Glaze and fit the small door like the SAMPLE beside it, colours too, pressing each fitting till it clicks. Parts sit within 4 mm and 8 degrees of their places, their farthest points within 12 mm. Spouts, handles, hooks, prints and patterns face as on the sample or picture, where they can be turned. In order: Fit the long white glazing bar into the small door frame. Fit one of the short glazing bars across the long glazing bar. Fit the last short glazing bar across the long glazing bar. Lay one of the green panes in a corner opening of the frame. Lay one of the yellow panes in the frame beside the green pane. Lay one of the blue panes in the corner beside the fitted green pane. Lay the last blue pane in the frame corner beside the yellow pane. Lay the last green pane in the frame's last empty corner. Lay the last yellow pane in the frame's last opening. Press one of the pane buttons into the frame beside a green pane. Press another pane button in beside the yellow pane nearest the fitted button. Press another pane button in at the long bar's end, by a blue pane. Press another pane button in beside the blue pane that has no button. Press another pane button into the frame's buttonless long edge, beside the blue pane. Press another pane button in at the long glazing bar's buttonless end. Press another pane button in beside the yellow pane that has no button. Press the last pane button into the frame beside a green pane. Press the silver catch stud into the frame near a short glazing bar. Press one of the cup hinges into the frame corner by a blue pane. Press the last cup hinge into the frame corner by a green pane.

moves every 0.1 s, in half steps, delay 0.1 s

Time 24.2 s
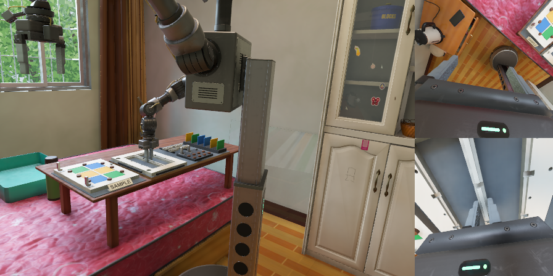C514 R423635641500600500562500578018e463532670 L388510452500600500529500596110e445431429

hold
hold
hold
hold
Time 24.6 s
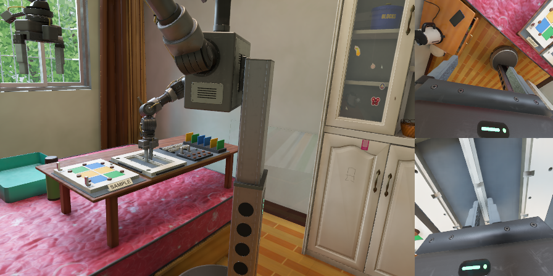C514 R422635641500600500562500578018e464532671 L387510452500600500529500596110e445431429

R500500500
hold
hold
hold
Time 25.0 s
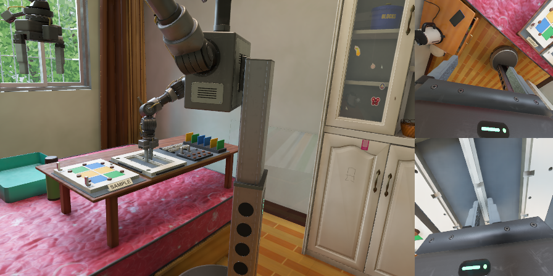C514 R422635641500600500562500578018e464532671 L387510453500600500529500596110e445431429

hold
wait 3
R500500500500500500513
R501506499
R503516500
